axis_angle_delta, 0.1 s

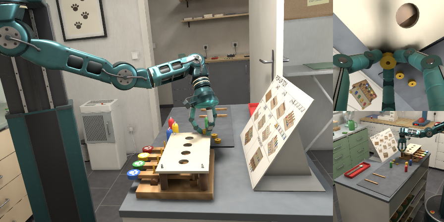R 162 565 110, 0 0 -100, -100 7 0, 20, tips 0 -20 151, 15 9 151, -16 9 151. Base. Camera 1018 177 466, -92 27 -28, 30 95 -10

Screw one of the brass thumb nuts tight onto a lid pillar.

position: 0.0 -0.1 0.1; rotation: 0.00 0.01 -1.00 9.2; gripper: 0.6; thumb: 0.0 0.1 -0.1; index: -0.1 -0.1 -0.1; middle: 0.2 -0.1 -0.1
base: 0.0 0.0 0.0
